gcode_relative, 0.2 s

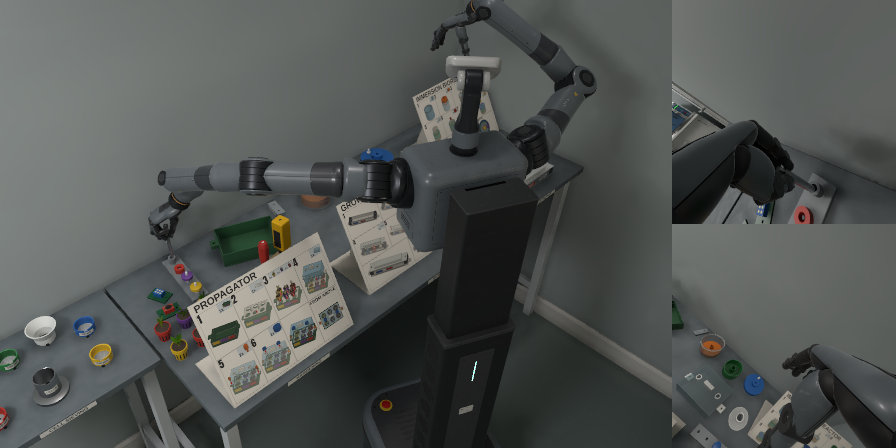R 552 -209 570, 0 0 -100, 87 50 0, 96, tips 17 -13 122, 29 106 123, 6 107 125, -18 107 121. L 484 753 135, 0 0 -100, -14 -99 -1, 2, tips 16 -37 123, 24 -58 125, 6 -53 124, -13 -40 61. Base. Camera -1060 674 1366, 74 -23 -64, -31 -95 -1

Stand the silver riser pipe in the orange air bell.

T2 G91 G1 X1.1 Y-4.5 Z34.1 A0.1 B0.0 C-1.4 S0.0
T2 M100 (ring) 0.0 0.1 -0.9
